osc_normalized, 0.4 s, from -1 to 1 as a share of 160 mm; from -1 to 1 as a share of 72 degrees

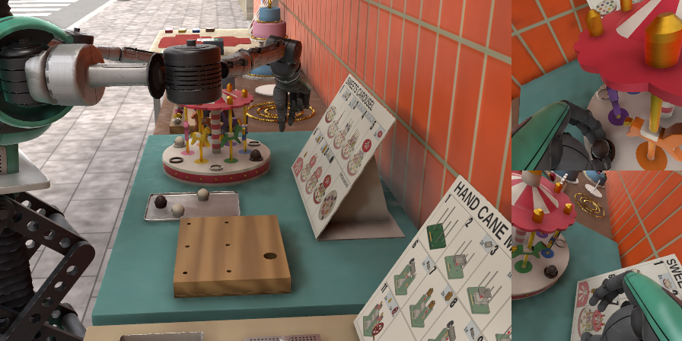R 619 -196 151, -2 2 -100, 78 63 0, 36, tips 15 21 125, 24 72 126, 6 72 126, -10 40 66, -22 39 59. L 647 173 27, -22 -26 -94, -76 65 0, 23, tips 15 -28 125, 24 -66 126, 6 -67 125, -10 -41 61, -22 -40 55. Base. Camera -222 -1306 573, 52 77 -37, 83 -56 -1

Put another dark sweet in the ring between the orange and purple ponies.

[-0.435, 0.141, -0.280, 0.075, 0.054, -0.046, 0.16, 0.000, 0.000, 0.000, 0.000, 0.000, 0.000, 0.000, 0.000, 0.000, 0.000, 0.000, 0.000, 0.000, 0.000, 0.000, 0.032, 0.058, 0.158, 0.012, -0.008, 0.000, 0.35, 0.001, 0.038, 0.001, 0.001, -0.035, 0.000, 0.000, -0.036, 0.001, 0.000, 0.000, 0.000, 0.000, 0.000, 0.000, 0.000, 0.000, 0.000]
